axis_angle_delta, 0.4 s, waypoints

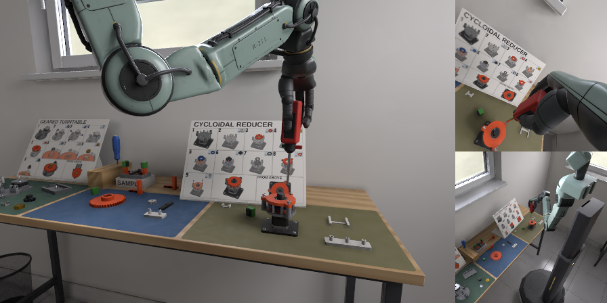R 538 -244 1054, 0 0 -100, 100 6 0, 35, tips 24 29 148, 26 84 151, 5 83 150, -16 77 145. Base. Camera -147 -390 1096, 89 42 -17, 43 -90 -1

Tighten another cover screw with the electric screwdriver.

position: -2.9 3.8 1.2; rotation: -0.02 0.02 -1.00 16.6; gripper: 2.1; thumb: -0.1 3.4 -1.1; index: -0.1 -2.3 -0.7; middle: 0.1 -1.2 -0.4; ring: 0.0 0.0 0.0
base: -0.1 0.0 0.0
